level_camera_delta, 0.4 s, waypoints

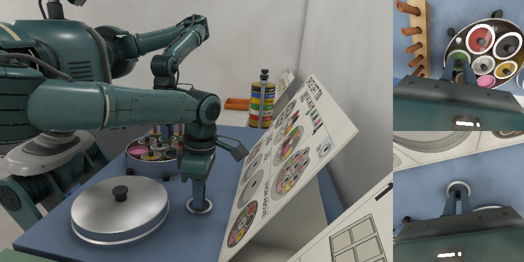R 7 343 473, -1 100 0, -25 0 -97, 12. L -92 302 750, 0 100 0, -27 0 -96, 22. Base. Camera 365, 0 36 93, 100 0 0

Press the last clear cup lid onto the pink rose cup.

R500494500500500500488 L500494500500500500498 B500500500
